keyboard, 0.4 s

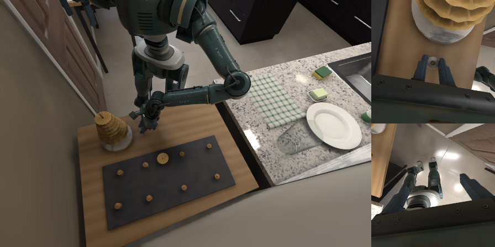R -384 395 676, 0 100 0, -88 0 48, 110. L -162 723 358, -43 89 -16, -33 1 95, 24. Base. Camera 758, 6 88 48, 100 -7 0

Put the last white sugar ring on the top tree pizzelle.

L> a18 r91 s4 x4
